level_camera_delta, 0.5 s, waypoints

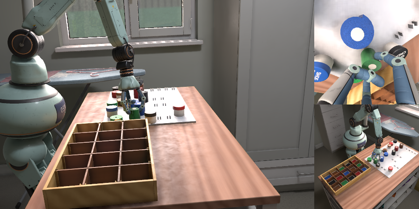R -126 422 1273, 12 97 -23, 44 -26 -86, 43, tips 0 28 102, 26 14 147, -26 15 147. Base. Camera 475, -1 30 95, 100 4 0

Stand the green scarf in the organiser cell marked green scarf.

R507431479500498500498t500500501i499499500m501499500
